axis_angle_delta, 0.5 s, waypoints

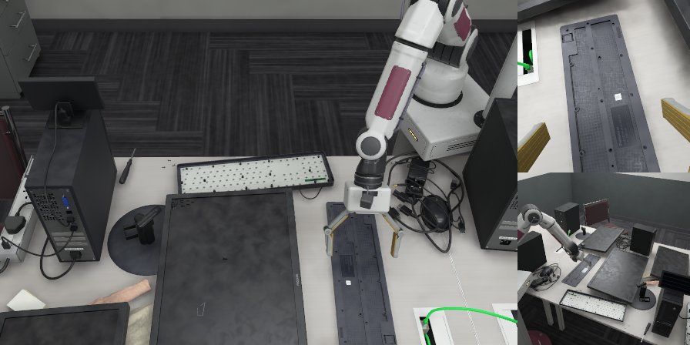R 457 450 67, 16 49 -86, 95 -31 1, 144. Camera 917 1057 1119, -21 -65 -73, -96 29 2

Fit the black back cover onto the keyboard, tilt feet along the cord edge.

position: 0.2 0.7 -5.2; rotation: 0.98 0.21 0.03 1.0
